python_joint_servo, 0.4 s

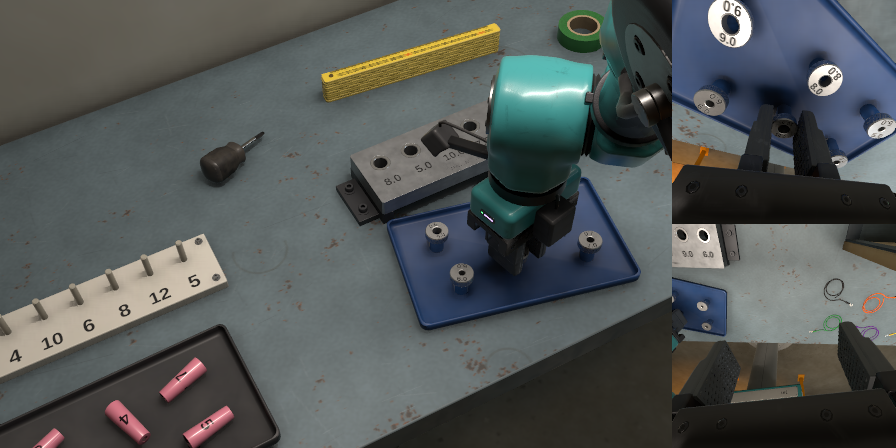R joints -10 31 92 -22 63 21, 644 -254 258, 0 0 -100, 0 -100 0, 94. L joints -22 51 106 -33 36 52, 602 29 38, 0 0 -100, 0 -100 0, 23. Camera 261 460 747, 53 -34 -78, -61 -79 -7
right.servo_j([-0.168, 0.534, 1.609, -0.391, 1.093, 0.366])
right.gripper.move(0.094)
left.servo_j([-0.392, 0.885, 1.855, -0.574, 0.624, 0.900])
left.gripper.move(0.023)

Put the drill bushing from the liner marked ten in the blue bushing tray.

left.servo_j([-0.391, 0.887, 1.856, -0.576, 0.622, 0.910])
left.gripper.move(0.044)
